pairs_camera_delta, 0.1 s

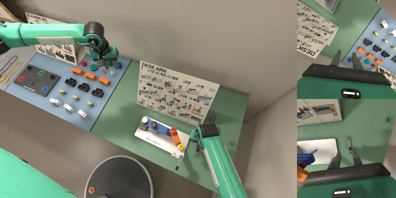R 257 220 836, 11 42 90, 93 27 -24, 36. L -184 -161 817, 11 42 90, -99 1 12, 37. Base. Camera 968, -11 -42 -90

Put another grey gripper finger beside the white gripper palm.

R: position x=+18 y=+7 z=+39 rotation rx=+0.3 ry=-0.4 rz=-0.6 | L: position x=+0 y=+0 z=+0 | base forward=+0 left=+0 turn_left=+0.0
